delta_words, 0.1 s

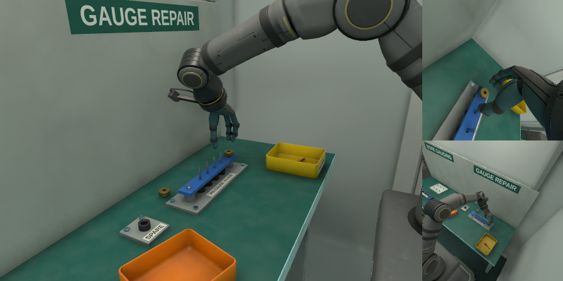R 22 258 697, 0 100 0, 62 0 79, 50, tips 13 8 104, 20 71 106, 6 70 105. Base. Camera 1142, -1 35 94, 100 3 0

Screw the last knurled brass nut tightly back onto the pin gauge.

R left 25 up 5 near 16 ccw 26 open 1t500500500i500501500m500500500 B500500500
